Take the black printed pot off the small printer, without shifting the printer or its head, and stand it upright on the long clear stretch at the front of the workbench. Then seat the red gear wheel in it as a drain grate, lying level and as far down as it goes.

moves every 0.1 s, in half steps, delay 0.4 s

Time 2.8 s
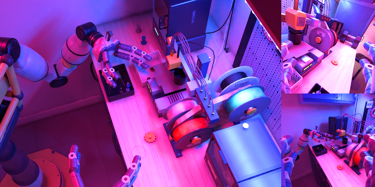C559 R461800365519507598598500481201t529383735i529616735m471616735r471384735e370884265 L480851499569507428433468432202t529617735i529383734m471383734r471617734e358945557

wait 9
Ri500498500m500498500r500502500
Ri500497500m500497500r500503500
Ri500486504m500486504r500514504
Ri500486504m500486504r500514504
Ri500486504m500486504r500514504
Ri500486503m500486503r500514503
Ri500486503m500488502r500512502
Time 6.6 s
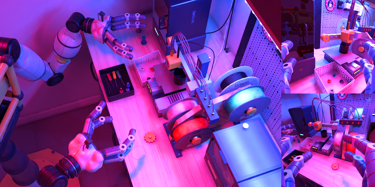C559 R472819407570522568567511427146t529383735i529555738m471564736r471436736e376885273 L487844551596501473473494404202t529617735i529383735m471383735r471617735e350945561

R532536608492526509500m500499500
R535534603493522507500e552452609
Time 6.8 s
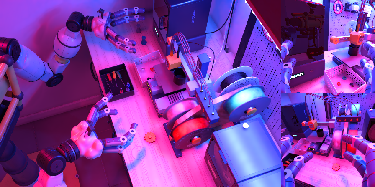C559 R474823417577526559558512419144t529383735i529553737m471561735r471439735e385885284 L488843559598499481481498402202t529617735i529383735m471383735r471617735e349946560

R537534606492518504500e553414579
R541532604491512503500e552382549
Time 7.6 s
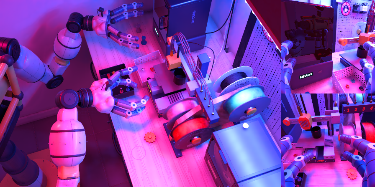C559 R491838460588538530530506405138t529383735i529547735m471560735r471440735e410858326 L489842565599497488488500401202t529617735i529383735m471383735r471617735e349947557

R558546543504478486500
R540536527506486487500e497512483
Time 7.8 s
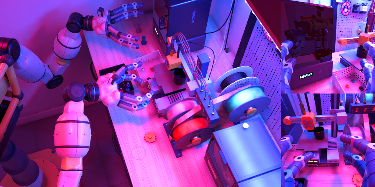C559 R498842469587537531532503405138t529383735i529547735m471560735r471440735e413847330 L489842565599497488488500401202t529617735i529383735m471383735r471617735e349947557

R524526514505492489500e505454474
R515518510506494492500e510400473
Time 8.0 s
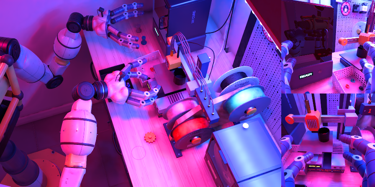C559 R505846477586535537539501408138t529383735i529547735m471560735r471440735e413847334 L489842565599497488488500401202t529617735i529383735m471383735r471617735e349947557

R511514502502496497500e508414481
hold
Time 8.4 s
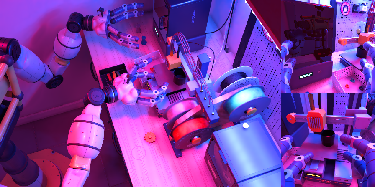C559 R513853483586527544545500411138t529383735i529547735m471560735r471440735e413847333 L489842565599497488488500401202t529617735i529383735m471383735r471617735e349947557

hold
hold
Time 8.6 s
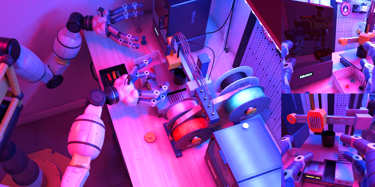C559 R514854483586525545546500411138t529383735i529547735m471560735r471440735e414838331 L489842565599497488488500401202t529617735i529383735m471383735r471617735e349947557

hold
hold
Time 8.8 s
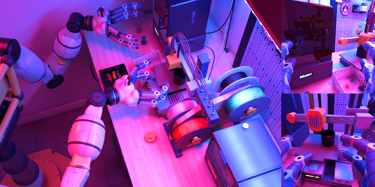C559 R514854483586525545547500411138t529383735i529547735m471560735r471440735e414837331 L489842565599497488488500401202t529617735i529383735m471383735r471617735e350947557

hold
R524510514e501496520
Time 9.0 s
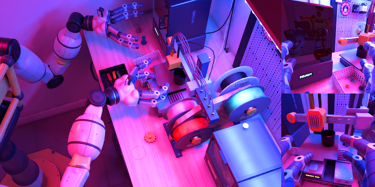C559 R514854483585526545547500412138t529383735i529547735m471560735r471440735e414836331 L489842565599497488488500401202t529617735i529383735m471383735r471617735e350947557

R551518529e504494541 Le492496497
R572524543e503498560
R582530547
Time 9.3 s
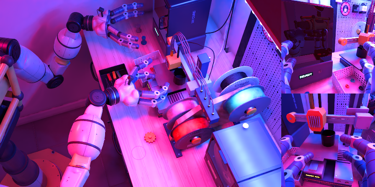C559 R514854483585526545547500412138t529383735i529547735m471560735r471440735e414836331 L489842565599497488488500401202t529617735i529383735m471383735r471617735e350947558

R581520544
R569514536
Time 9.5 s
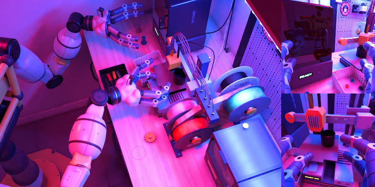C559 R518855485585526545547500412138t529383735i529547735m471560735r471440735e414836332 L489842564599497488488500401202t529617735i529383735m471383735r471617735e349947557

R549508528
R534506520
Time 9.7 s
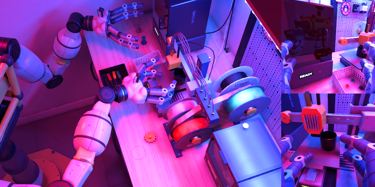C559 R526858490585526545547500412138t529383735i529547735m471560735r471440735e415835338 L489842565599497488488500401202t529617735i529383735m471383735r471617735e349947557

R524504514
R516502508
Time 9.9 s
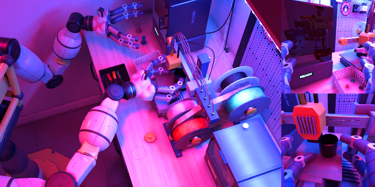C559 R534860494585527545547500412138t529383735i529547735m471560735r471440735e415836347 L489842565599497488488500401202t529617735i529383735m471383735r471617735e349947557

R508500503
hold
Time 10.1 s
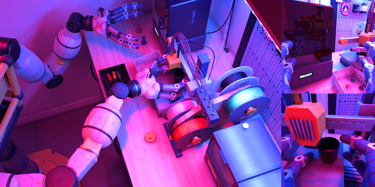C559 R539861497585527545547500412138t529383735i529547735m471560735r471440735e414836353 L489842565599497488488500401202t529617735i529383735m471383735r471617735e349947557

hold
hold
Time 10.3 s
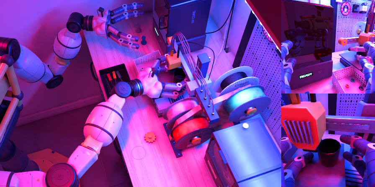C559 R542861498585526545547500412138t529383735i529547735m471560735r471440735e414836356 L489842565599497488488500401202t529617735i529383735m471383735r471617735e349947557

R502500501m500490500r500511500
Rr500510500
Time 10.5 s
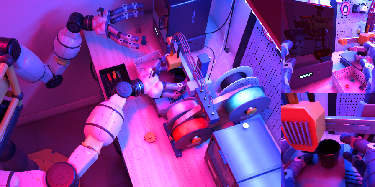C559 R542861498585526545547500412138t529383735i529547735m471560735r471440735e414836357 L489842565599497488488500401202t529617735i529383735m471383735r471617735e349947557

Rm500490500r500509500
Rm500491500r500509500
Rm500491500r500509500
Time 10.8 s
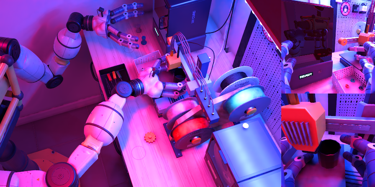C559 R542861498585526545547500412138t529383735i529547735m471560735r471440735e414836357 L489842565599497488488500401202t529617735i529383735m471383735r471617735e349947557

Rm500491500r500509500
Rm500493500r500509500
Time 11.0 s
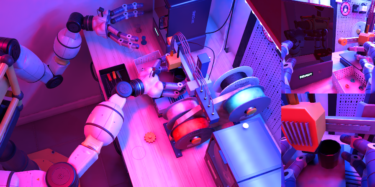C559 R542861498585526545547500412138t529383735i529547735m471553735r471448735e414836357 L489842565599497488488500401202t529617735i529383735m471383735r471617735e349947557

Rm500489499r500510499
Rm500488498
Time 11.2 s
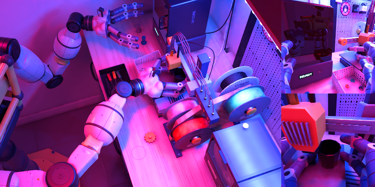C559 R542861498585526545547500412138t529383735i529547735m471548735r471452735e414836357 L489842565599497488488500401202t529617735i529383735m471383735r471617735e349947557

Rm500487497
Rm500487497
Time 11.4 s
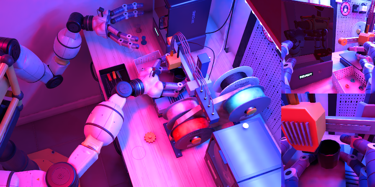C559 R542861498585526545547500412138t529383735i529547735m471544735r471456735e414836357 L489842565599497488488500401202t529617735i529383735m471383735r471617735e349947557

hold
R500500500m500487497
R498496499
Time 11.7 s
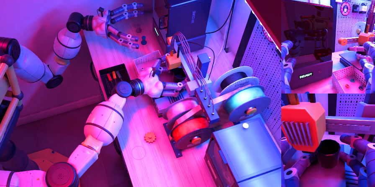C559 R542861498585526545547500412138t529383735i529547735m471543736r471457736e414836357 L489842565599497488488500401202t529617735i529383735m471383735r471617735e349947557

R497494498
R490494493
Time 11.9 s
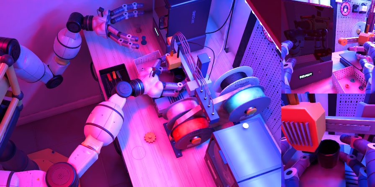C559 R542861498585526545547500412138t529383735i529547735m471542736r471456736e414836357 L489842565599497488488500401202t529617735i529383735m471383735r471617735e349947557

R481496490
R466498482
R454498475
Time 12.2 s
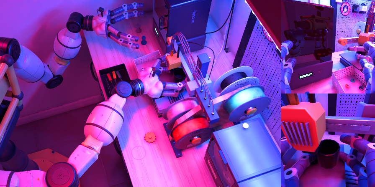C559 R542861498585526545547500412138t529383735i529547735m471542735r471456736e414836357 L489842565599497488488500401202t529617735i529383735m471383735r471617735e349947557

R442496469e503496442
R433492463e501488433
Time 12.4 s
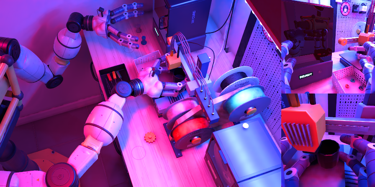C559 R541860498585526545547500412138t529383735i529547735m471542735r471456736e414836356 L489842565599497488488500401202t529617735i529383735m471383735r471617735e349947557

R424486459e500476431
R427484461e500470442
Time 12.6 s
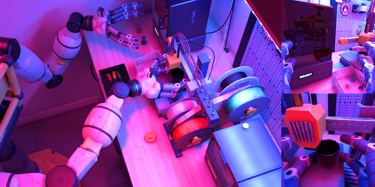C559 R538860496585526545547500412138t529383735i529547735m471542735r471456736e414836352 L489842565599497488488500401202t529617735i529383735m471383735r471617735e349947557

R453488476e498478463
Re501488488 L500500500500500500500e501500498
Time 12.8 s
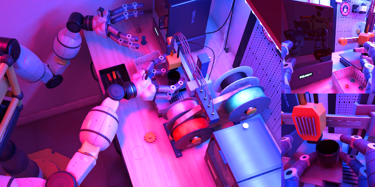C559 R532860493586526545547500411138t529383735i529547735m471542735r471456736e415837346 L489842565599497488488500401202t529617735i529383735m471383735r471617735e349947557

hold
R502506501
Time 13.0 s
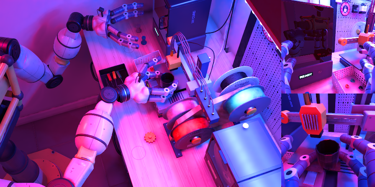C559 R524858489586525545547500412138t529383735i529547735m471542735r471455736e415835339 L489842565599497488488500401202t529617735i529383735m471383735r471617735e349947557

hold
hold
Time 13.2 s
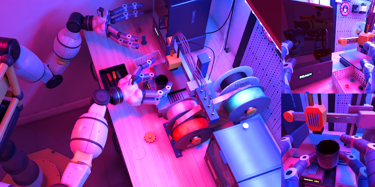C559 R517857485585525545547500412138t529383735i529547735m471541735r471455736e414833334 L489842565599497488488500401202t529617735i529383735m471383735r471617735e348946557

R501500498
R501498498
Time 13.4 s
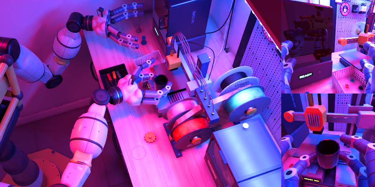C559 R518857486585526545547500412138t529383735i529547735m471541735r471455736e414832334 L489842565599497488488500401202t529617735i529383735m471383735r471617735e349947557

hold
hold
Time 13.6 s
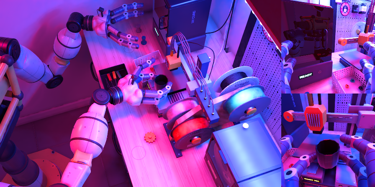C559 R518857485585526545547500412138t529383735i529547735m471541735r471455736e414832334 L489842564599497487487500401202t529617735i529383735m471383735r471617735e349947557

hold
R476496486
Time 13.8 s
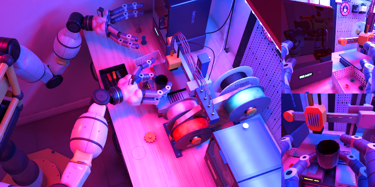C559 R518857485585526545547500412138t529383735i529547735m471541735r471455736e414832334 L489842565599497488488500401202t529617735i529383735m471383735r471617735e349947557

R449492469497502501500
R429488448489504502500
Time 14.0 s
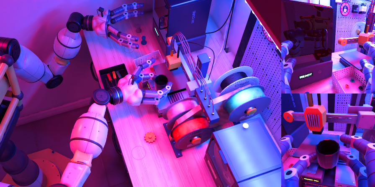C559 R518857485585526545547500412138t529383735i529547735m471541735r471455736e414832334 L489842565599497488488500401202t529617735i529383735m471383735r471617735e349947557

R429488434481508504500e494440458
R451496422474516507500e494426472
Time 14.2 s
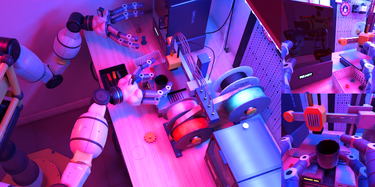C559 R518857485585526545547500412138t529383735i529547735m471541735r471455736e414832334 L489842565599497488488500401202t529617735i529383735m471383735r471617735e349947557

R473502410473522508500
R493512402479524506500
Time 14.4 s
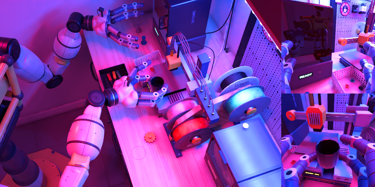C559 R511856481586527544546499411138t529383735i529547735m471541735r471455736e414831330 L489842565599497487487500401202t529617735i529383735m471383735r471617735e349947557

R498512395489526502500
R497514392496526499500
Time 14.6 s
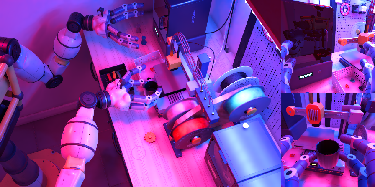C559 R504855473587530539543492410138t529383735i529547735m471541735r471455736e413827324 L489842565599497487487500401202t529617735i529383735m471383735r471617735e349947557

R495514391501526498500
R494518393504526498500
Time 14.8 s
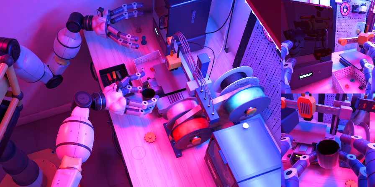C559 R502856463589535530537485408138t529383735i529547735m471541735r471455736e413820322 L489842565599497487487500401202t529617735i529383735m471383735r471617735e349947557

R493520387507526497500e487516448
R492520389509526494500e486520452
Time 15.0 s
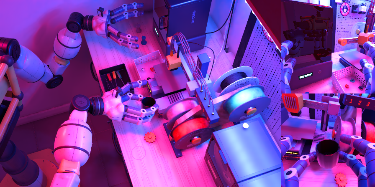C559 R501857451591536521529483406138t529383735i529547735m471541735r471455736e412818318 L489842564599497487487500401202t529617735i529383735m471383735r471617735e349947557

R493522392510524492500e483498453
R490530395511524495500e484460463 Le501500498
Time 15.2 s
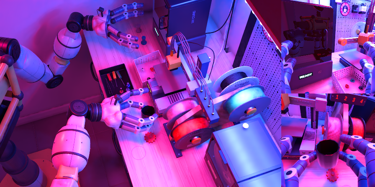C559 R501858440593535514521484404138t529383735i529547735m471541735r471455736e411819312 L489842565599497487487500401202t529617735i529383735m471383735r471617735e349947557

R490536395511524495500e484454466
R491546405511522495500e487450480
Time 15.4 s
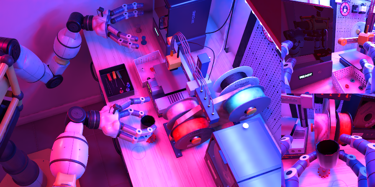C559 R500860428594533508513487402138t529383735i529547735m471541735r471455736e409822306 L489842565599497487487500401202t529617735i529383735m471383735r471617735e349947557

R493570413509520497500e493442500
R497582443506514499500e502432533
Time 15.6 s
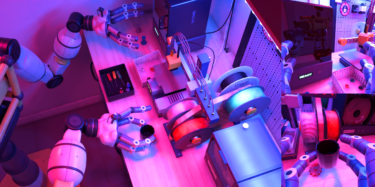C559 R499863416595530502505491401138t529383735i529547735m471541735r471455736e407822300 L489842565599497487487500401202t529617735i529383735m471383735r471617735e349947558

R499582466503510499500e511434555
R498576482e514454562
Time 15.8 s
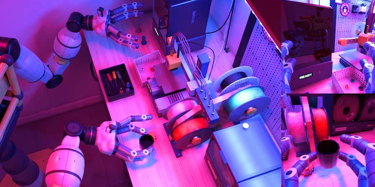C559 R498866405596527496497496400138t529383735i529547735m471541735r471455736e405817295 L489842565599497487487500401202t529617735i529383735m471383735r471617735e349946557

R500556493e512472551
R500534500498504506500e508482534
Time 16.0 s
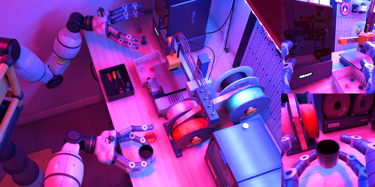C559 R498874397596525492492500400138t529383735i529547735m471541735r471455736e404813294 L489842565599497488487500401202t529617735i529383735m471383735r471617735e349947557

R497522501e505486525
R500514500e503492517
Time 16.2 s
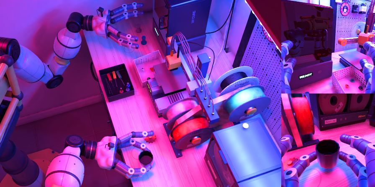C559 R497883394597524491490501400138t529383735i529547735m471541735r471455736e404806298 L489842565599497488488500401202t529617735i529383735m471383735r471617735e349947557

R500512500e502496511
hold
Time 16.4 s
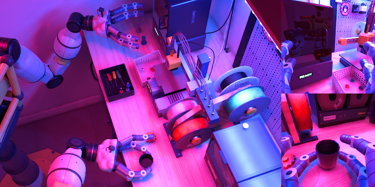C559 R497888393597524490489501401138t529383735i529547735m471541735r471455736e406804303 L489842564599497488488500401202t529617735i529383735m471383735r471617735e349947557

hold
hold
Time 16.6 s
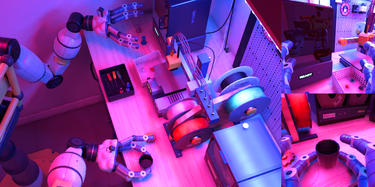C559 R497891394596525489488500401138t529383735i529547735m471541735r471455736e406802306 L489842565599497488488500401202t529617735i529383735m471383735r471617735e349947557

hold
Rt500504499i500510500m500509500r500489500
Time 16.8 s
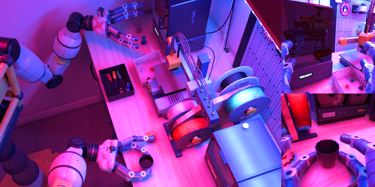C559 R497892393596526489488500401138t529383735i529547735m471541735r471455736e407802307 L489842565599497488488500401202t529617735i529383735m471383735r471617735e349947557

Rt500507501i500513502m500513502r500487502
Rt500509501i500513501m500513502r500487501
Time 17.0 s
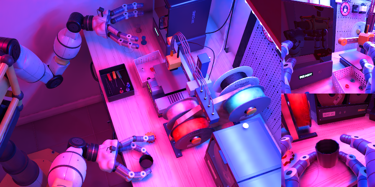C559 R497892394596526489488500401138t529383735i529547735m471541735r471455736e407802307 L489842565599497488488500401202t529617735i529383735m471383735r471617735e349947557

Rt500512502i500513501m500513502r500486501
Rt500511501i500511499m500511500r500490499
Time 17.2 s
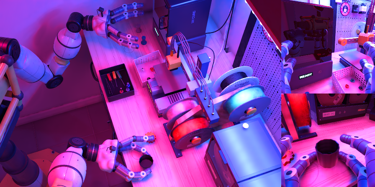C559 R497892394596526488488500401138t529384735i529547735m471541735r471455736e407802307 L489842565599497488488500401202t529617735i529383735m471383735r471617735e349947557

Rt500510501i500510500m500510500r500491499
Rt500510500i500510499m500509499r500493498
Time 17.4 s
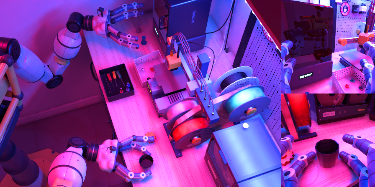C559 R497892394596526488488500401143t529389735i529557736m471550736r471445738e407802307 L489842565599497488488500401202t529617735i529383735m471383735r471617735e349947557

Rt500510500i500508499m500509499r500492499
Rt500509499m500508498r500492498
